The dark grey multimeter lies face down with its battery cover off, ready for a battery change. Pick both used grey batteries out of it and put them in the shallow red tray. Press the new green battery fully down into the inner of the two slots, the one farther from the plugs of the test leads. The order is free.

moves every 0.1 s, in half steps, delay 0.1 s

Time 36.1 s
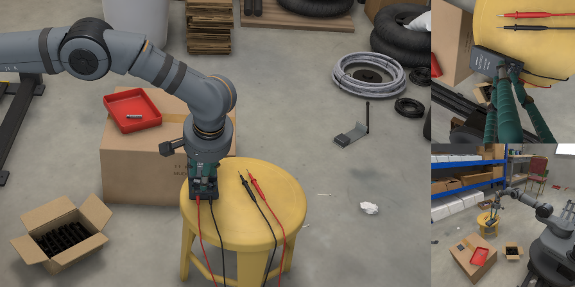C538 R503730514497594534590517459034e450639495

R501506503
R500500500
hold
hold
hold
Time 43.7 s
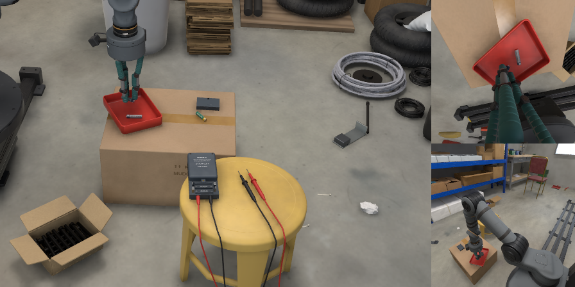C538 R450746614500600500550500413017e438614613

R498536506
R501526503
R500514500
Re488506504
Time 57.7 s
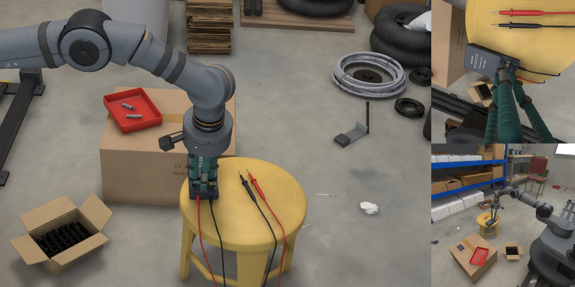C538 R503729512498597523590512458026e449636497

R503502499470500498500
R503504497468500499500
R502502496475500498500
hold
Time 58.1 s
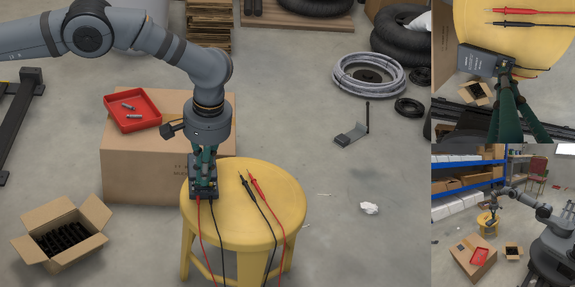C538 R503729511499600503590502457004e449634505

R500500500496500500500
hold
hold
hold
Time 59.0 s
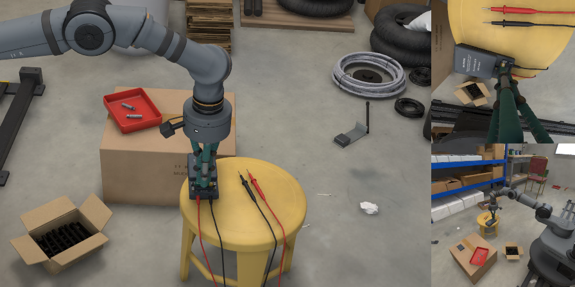C538 R503730511499600500590501456004e449635508

R500514500
R500508500
hold
R500502500
hold
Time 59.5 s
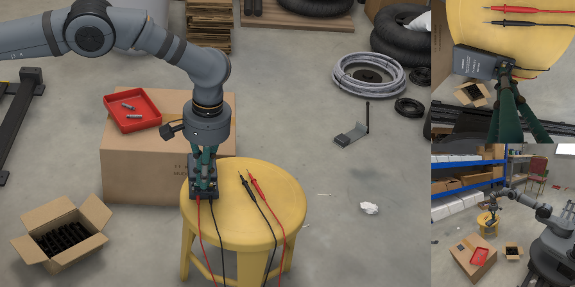C538 R503732511499600500590501456003e449636508

hold
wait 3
R501484503500500500540
R499466502500500500540
R497454501501500498540
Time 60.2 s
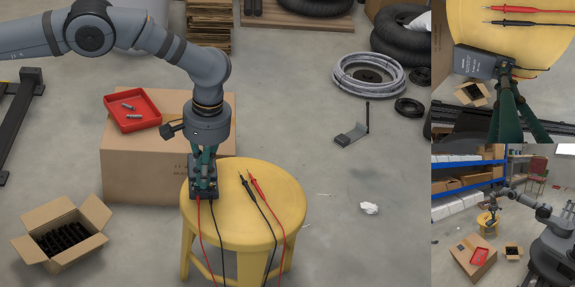C538 R503731511499600500590501456004e449635508

R494452500500500500540
R490446498500500500540
R487444499500500500540
R483446499500500500534
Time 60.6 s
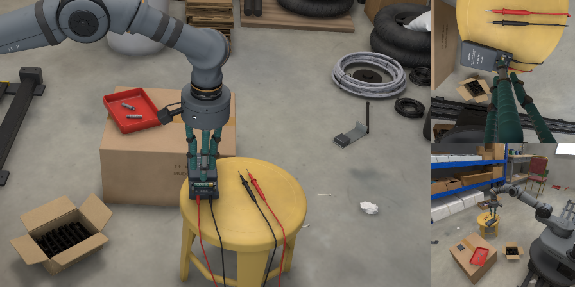C538 R502720511500600500590500456036e446626507

R484452502
R487458499
R488468497
R492482499
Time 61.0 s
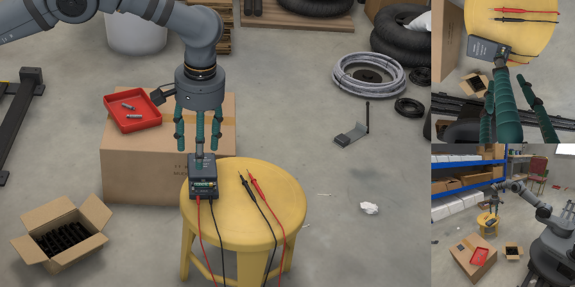C538 R499709511501600500590499457070e442618507

hold
hold
hold
hold
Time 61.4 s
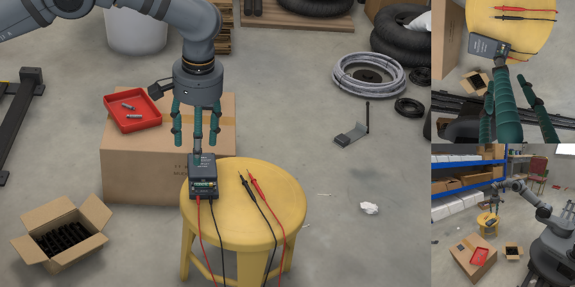C538 R498707511500600500590500457070e441616507

hold
hold
hold
hold
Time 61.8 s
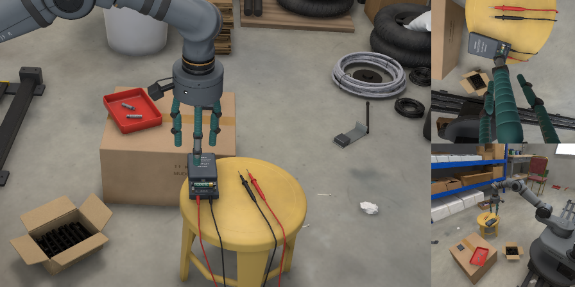C538 R498707511500600500590500457070e441616507

hold
hold
hold
hold
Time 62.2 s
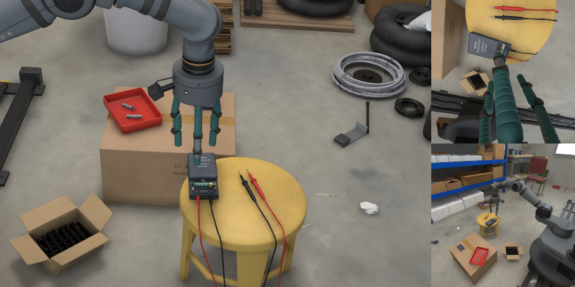C538 R498707511500600500590500456070e441616507

done
